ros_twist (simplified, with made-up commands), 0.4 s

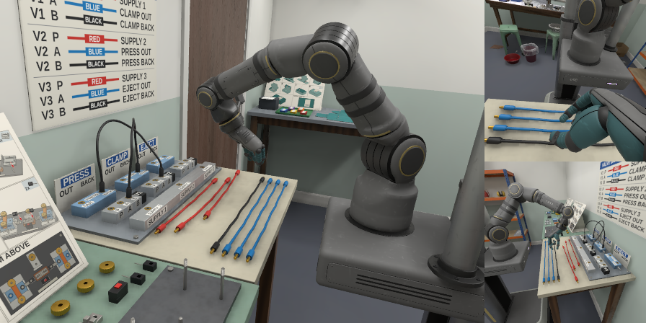R 384 -94 109, 0 -55 -84, -89 38 -25, 10, tips 13 24 104, 13 55 105, 6 37 62. Base. Camera 173 791 402, 25 -92 -31, -96 -29 7

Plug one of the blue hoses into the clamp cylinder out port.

twist: {linear: {x: -0.037, y: -0.149, z: -0.084}, angular: {x: -0.46, y: 0.57, z: 0.60}}
gripper: {position: 0.010}
thumb: {thumb_x: 0.000, thumb_y: 0.000, thumb_z: 0.000}
index: {index_x: 0.000, index_y: 0.000, index_z: 0.000}
middle: {middle_x: 0.000, middle_y: 0.000, middle_z: 0.000}
cmd_vel: {linear: {x: 0.000, y: 0.000}, angular: {z: 0.000}}
